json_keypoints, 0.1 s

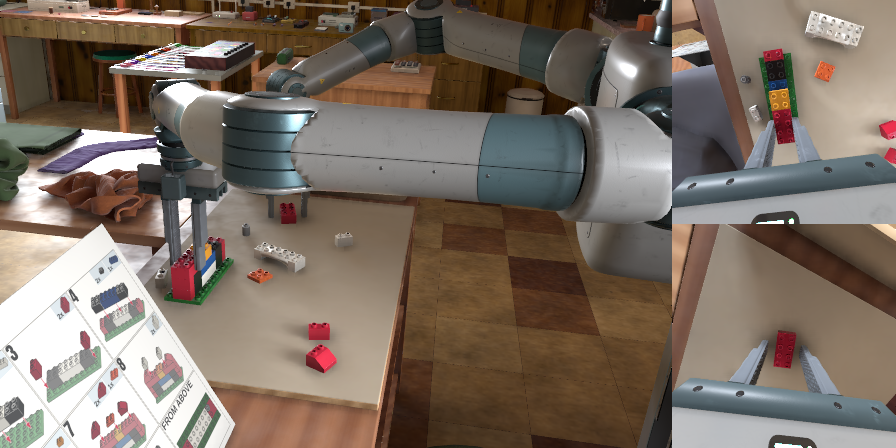R 679 -261 29, 0 0 -100, -92 -39 0, 58. L 729 94 76, 0 0 -100, -100 -7 0, 30. Base. Camera 254 974 580, 23 -89 -41, -96 -26 3
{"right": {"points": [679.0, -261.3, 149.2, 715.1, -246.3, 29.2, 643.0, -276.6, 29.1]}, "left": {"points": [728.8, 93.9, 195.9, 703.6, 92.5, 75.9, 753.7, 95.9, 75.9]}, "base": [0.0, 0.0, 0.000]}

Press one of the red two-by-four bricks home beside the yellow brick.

{"right": {"points": [679.0, -261.4, 149.9, 715.4, -246.4, 29.9, 643.3, -276.6, 29.8]}, "left": {"points": [729.0, 94.4, 194.4, 708.6, 93.0, 74.4, 749.0, 95.7, 74.3]}, "base": [0.2, 0.0, 0.000]}
